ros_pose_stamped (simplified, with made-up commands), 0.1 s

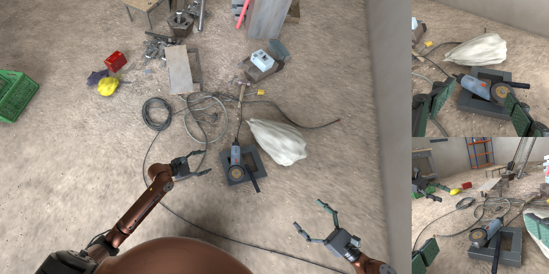R 547 -397 416, 56 79 -25, 83 -56 7, 138. L 647 108 356, 59 -63 -51, -79 -58 -20, 88. Camera 383 18 1275, 40 13 -91, 30 -95 0
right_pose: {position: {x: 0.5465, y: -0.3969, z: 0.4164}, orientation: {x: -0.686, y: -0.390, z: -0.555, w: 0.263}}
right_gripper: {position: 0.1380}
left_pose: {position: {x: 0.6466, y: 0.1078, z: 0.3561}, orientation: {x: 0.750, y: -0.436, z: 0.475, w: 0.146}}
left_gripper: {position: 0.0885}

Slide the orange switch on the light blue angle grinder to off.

right_pose: {position: {x: 0.5464, y: -0.3970, z: 0.4165}, orientation: {x: -0.686, y: -0.390, z: -0.555, w: 0.263}}
left_pose: {position: {x: 0.6696, y: 0.0625, z: 0.3117}, orientation: {x: 0.762, y: -0.465, z: 0.437, w: 0.110}}
left_gripper: {position: 0.0485}
